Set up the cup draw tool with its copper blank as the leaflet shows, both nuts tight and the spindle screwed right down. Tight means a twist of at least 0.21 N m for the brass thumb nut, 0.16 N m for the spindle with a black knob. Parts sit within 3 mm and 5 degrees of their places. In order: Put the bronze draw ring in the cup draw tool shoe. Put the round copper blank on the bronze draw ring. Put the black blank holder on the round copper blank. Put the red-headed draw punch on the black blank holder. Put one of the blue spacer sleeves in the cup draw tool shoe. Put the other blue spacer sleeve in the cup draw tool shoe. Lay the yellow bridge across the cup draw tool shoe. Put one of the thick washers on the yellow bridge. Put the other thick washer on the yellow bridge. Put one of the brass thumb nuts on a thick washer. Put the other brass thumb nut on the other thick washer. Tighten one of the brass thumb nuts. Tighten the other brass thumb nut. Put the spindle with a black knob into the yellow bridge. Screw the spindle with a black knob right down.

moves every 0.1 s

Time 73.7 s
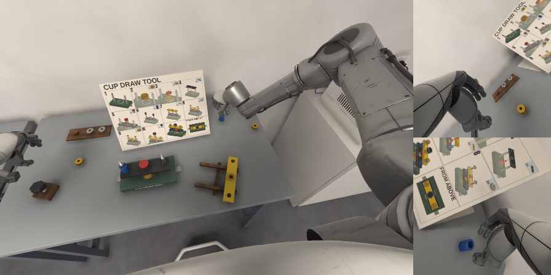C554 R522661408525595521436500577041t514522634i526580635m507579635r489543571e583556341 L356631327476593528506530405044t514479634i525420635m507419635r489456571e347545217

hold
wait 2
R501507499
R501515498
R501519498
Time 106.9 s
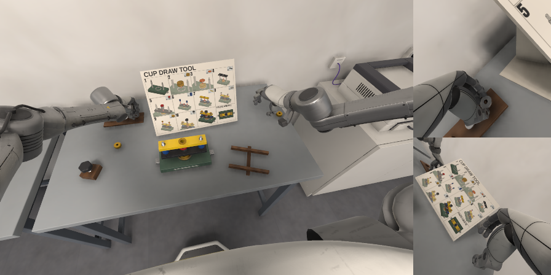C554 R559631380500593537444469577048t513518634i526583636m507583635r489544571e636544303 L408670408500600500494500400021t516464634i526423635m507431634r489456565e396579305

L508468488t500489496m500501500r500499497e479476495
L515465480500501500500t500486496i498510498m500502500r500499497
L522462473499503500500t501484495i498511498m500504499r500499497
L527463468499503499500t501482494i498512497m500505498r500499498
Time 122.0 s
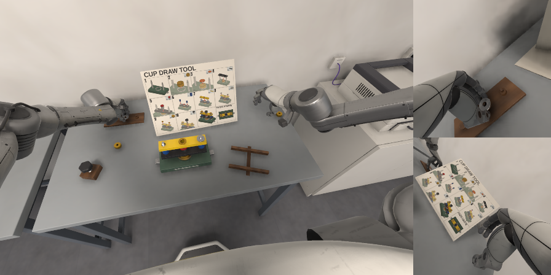C554 R559631380500593537444469577048t513518634i526583636m507583635r489544571e636543303 L396672407500600500506500400022t516468634i526427635m507433634r489456568e395577305

L505477492t502479493m499511496r500500497
L513473484500502500500t501481494i497513496m500504499r500500497
L522473475500505500500t501481494r500499497
L530475468500507500500t501481494r500499497
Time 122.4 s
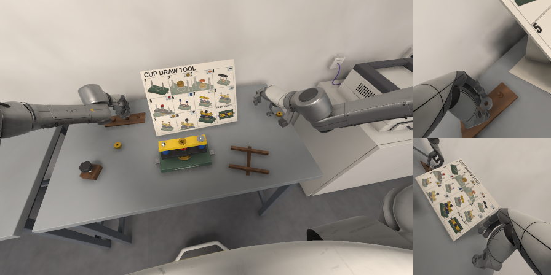C554 R559631380500593537444469577048t513518634i526583636m507583635r489544571e636543303 L402662401499600500502500400020t516467634i526427635m507435634r489456564e385569300

L535477464500508499500t501481494r500499497
L537478463499509499500t501481494r500499497e481482486
L537479463499509499500t501481494e485482489
L537479464499508499500t501481494r500499499e489483492
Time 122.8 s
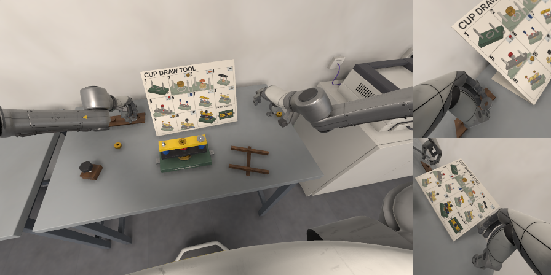C554 R559631381500593537444469577048t513518634i526583636m507583635r489544571e636543304 L417652386499600501490501400020t516467634i526427635m507435634r489455561e374562293

L537480464499508499500t501481494
L537478464499509499500t501481494
L537479463499509499500t500481494
L536478464499508500500t500481494
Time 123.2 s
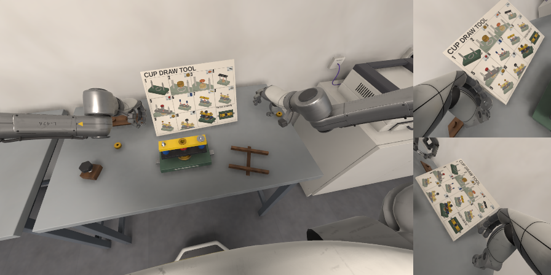C554 R559631381500593537444469577048t513518634i526583636m507583635r489544571e636544304 L433644372500600501479501402020t516467634i526427635m507435634r489454561e370557289

L536479464499508500500t500481494e499486500
L537479464498508500500t500481494m500504499e501485502
L537479464498508500500t500481494e503487504
L537478464499509500500t500481494e504487505
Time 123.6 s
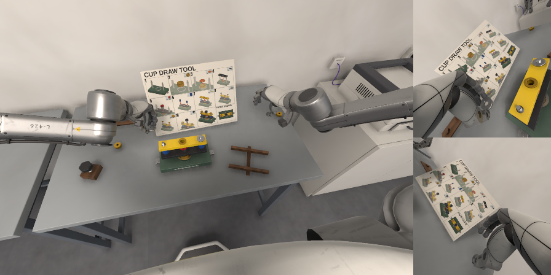C554 R559631381500593537444469577048t513518634i526583636m507583635r489544571e636544304 L446636359499600501470501405021t516467634i526427635m507435634r489454561e369552289

L534483467499508499500t500481494
L528490471499507499500t500481494
L520499479499505500500t500481494
L509507489t500481494
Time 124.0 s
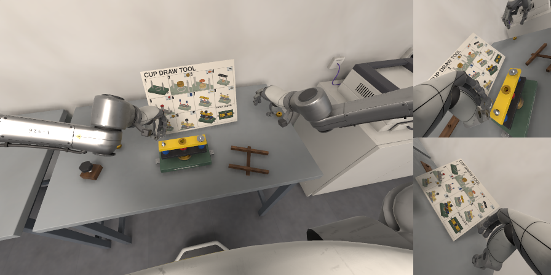C554 R559631381500593537444469577048t513518634i526583636m507583635r489544571e635544304 L458632348500600501461501408020t516467634i526427635m507435634r489454561e371551291

L502509496t500481494
Lt500481494
Lt499481494
Lt499481494
Lt499481494
Lt499481494
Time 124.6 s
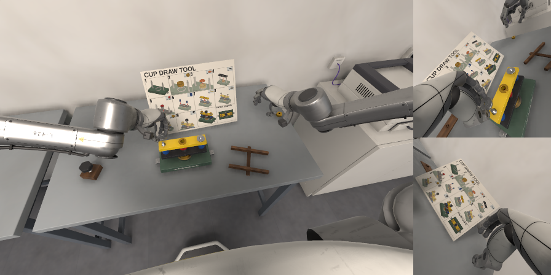C554 R559631381500593537444469577048t513518634i526583636m507583635r489544571e635544304 L459634347499600500460500408020t516467634i526427635m507435634r489454561e371553291

L499500499t499481494
Lt499481494
Lt499481494
Lt499481494
Lt499481494
Lt499481494
Lt499481494
L499499500t498481494m500503499
Lt498481494i499513496
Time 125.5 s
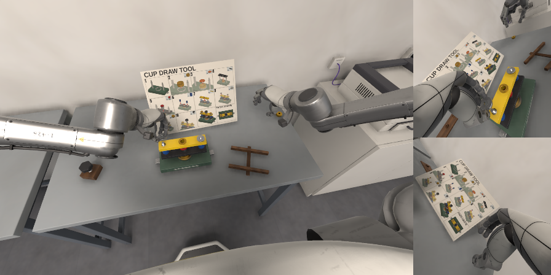C554 R559631381500593537444469577048t513518634i526583636m507583635r489544571e635544304 L459634347499600500460500408021t516467634i526427635m507435634r489454561e371553291

L499499500t498481494
Lt498481494m500504499
Lt498481494
Lt498481494
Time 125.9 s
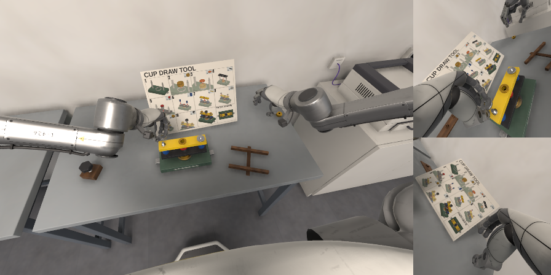C554 R559631381500593537444469577048t513518634i526583636m507583635r489544571e635544304 L459634348499600500460500408020t516467634i527427635m507435635r489454561e371553291

L497500498502500499500t498481494
L495501498503500498500t498482494
L495505498503500498500t498482494
L496510499502500498500t498482494
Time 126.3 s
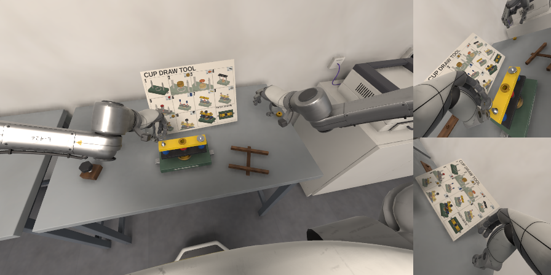C554 R559631381500593537444469577048t513518634i526583636m507583635r489544571e635544304 L457635348501600503460503408020t516467634i527427635m507435635r489454561e369556289

L497516499t498482494
L499519499t498482494e501513500
L499517499t498482494
L500512498t498482494
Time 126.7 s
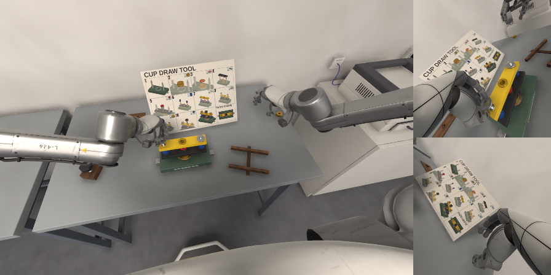C554 R559631381500593537444469577048t513518634i526583636m507583635r489544571e636544304 L457642348502600504460504408020t516467634i527427635m507435635r489454561e370561288

L500508498t498482494
L499507499t498482494
L499504499t498482494
Lt498481494
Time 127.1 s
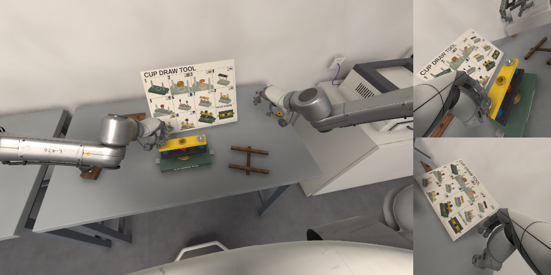C554 R559631381500593537444469577048t513518634i526583636m507583635r489544571e635544304 L457645348502600504460504408020t516467633i527427635m507435635r489454561e370564288

Lt498482494
Lt498482494i497514496
Lt498482494
Lt498482494
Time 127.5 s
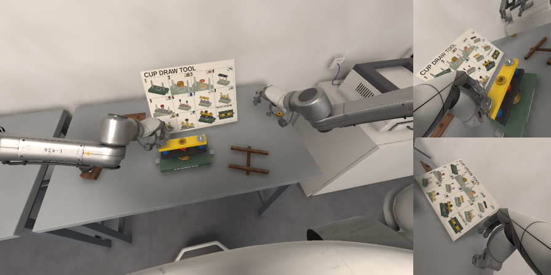C554 R559631381500593537444469577048t513518634i526583636m507583635r489544571e635544304 L457645348502600504460504408020t516467633i526427635m507435635r489454561e370564288

Lt498482494
Lt498482494
Lt498482494
Lt498482494
L499499499t498482494
Lt498482494
Lt498482494
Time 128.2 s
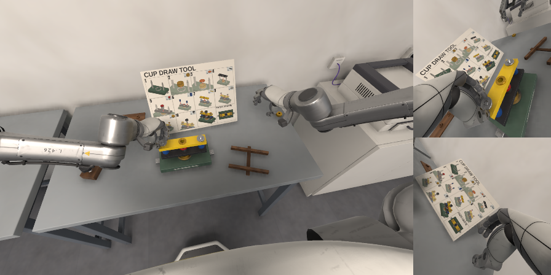C554 R559631381500593537444469577048t513518634i526583636m507583635r489544571e635544304 L457645348502600504460504408020t516467633i526427635m507435635r489454561e370564288

Lt498482494
R500498499t500501500i500497500m500499500 Lt498484495i498512497m500503498
R508490496501503500500t500502500 Lt499493498i499505499m500501499
R519479494502508501500t501509499i499495499m500495499r500500499 Lt500501500i500499500m500500501
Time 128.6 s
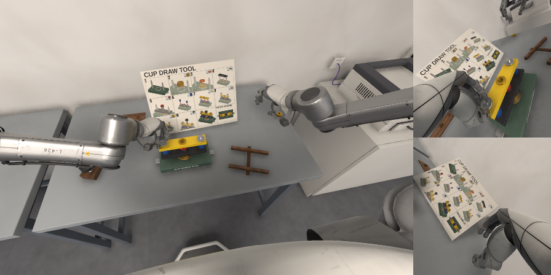C554 R561630380501593537445469578046t513519634i526581636m507582635r489544571e636543302 L457645348502600504460504408021t516467634i526427635m507435634r489454561e370564288

R530471496501512502500t500502500i500500499m500499500r500499500 Lm500499501
R536468501499515503500t500499500i500501500 Li500499500m500499500
R537473513495516503500r500500501 Lt500501500m500499499
R534482525492516503500 Lt500502500i500498500m500498500
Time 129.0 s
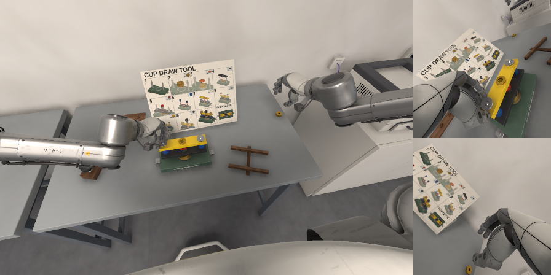C554 R577618383504594533466470589043t514521634i526581636m507581635r489543571e641535294 L457645348502600504460504408025t515469634i527424635m507433635r489454561e369564288

R530490536490515504500e490487513 Lt499507500i500494500m500492500r500501502
R528495542489515504500 Lt498510500i499491500m500487500r500501506
R526497544489514503500 L499491499t498510500i499494500r500501506
R526499544488514503500 L497481499501499500500t499504500i499499500r500501506
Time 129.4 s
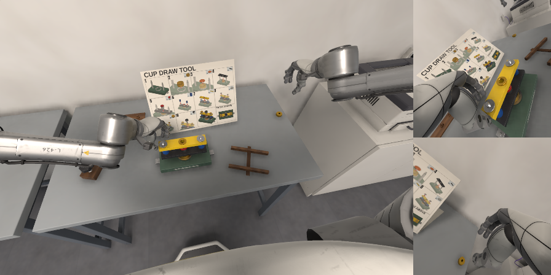C554 R589617400503599516487485598044t514521634i526581636m507581635r489544571e636530299 L457643348502600504460505408045t514479634i526416635m507420635r489455567e369563288

R526504542489514503500 L484483502506497500500i500502500r500501505
R524512541490513502500 L467495506511495500500
R517526532492510501500 L454509509515493500500i500502500e479524465
R510539521495507500500 L448518510516491501500e481530462
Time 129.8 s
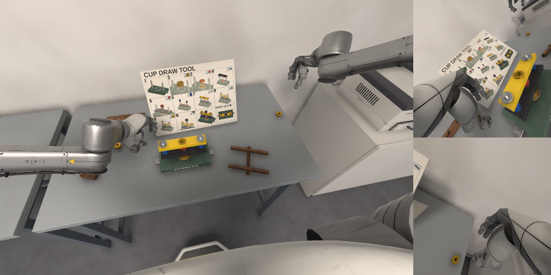C554 R598625414500600501504499600044t514521634i526581636m507581635r489544571e625529314 L443642352501598520468519407044t514479634i526419635m507420635r489456571e363565278

R505550509498504500500 L447522511513491501500r500500501e485528465
R502553503 L448521512508491500500e489521471
R501556499 L448521514500491499500e493508483
R499555498 L448520515493491499500e497494497
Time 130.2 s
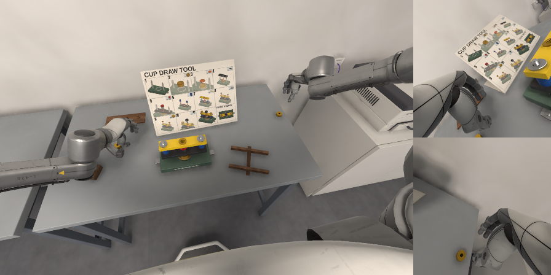C554 R600647416500600499506501600044t514521634i526581636m507581635r489544571e621543321 L421651358498597526480525405044t514479634i526419635m507420635r489456571e358573267

R499551499 L448519517488491499500e500483508
R498544499 L451518516484491498500e504478517
R498533499 L457518514485492497500e508481522
R499521498 L465519511488494498500
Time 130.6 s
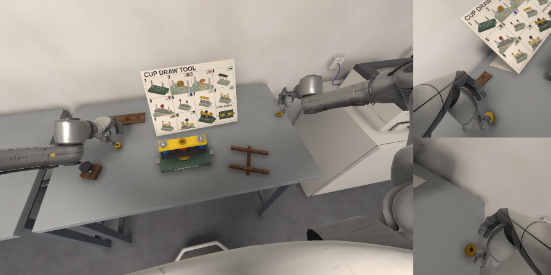C554 R599664416500600499506501600044t514521634i526581636m507581635r489544571e618559322 L402660364500600505492505400044t514479634i526419635m507420635r489456572e358565271

R500510498 L479518506492496500500
L491515501
L499510498
L500504498
